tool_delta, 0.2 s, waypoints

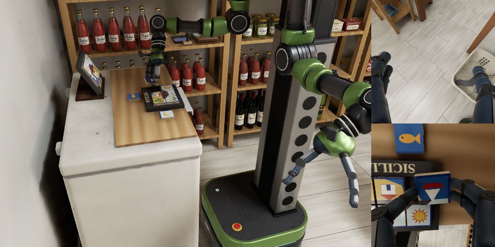R -158 609 1345, -26 97 1, -33 -10 94, 48, tips 0 -32 145, 12 33 147, -12 33 147. L 301 524 545, -38 67 -63, -78 13 61, 126, tips 0 75 145, 12 -74 147, -12 -74 147. Base. Camera 1536, 0 53 85, 100 1 0

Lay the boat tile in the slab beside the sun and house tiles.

R494490507497482513485t500516496i500485497m500486497 L500500500 B500500500
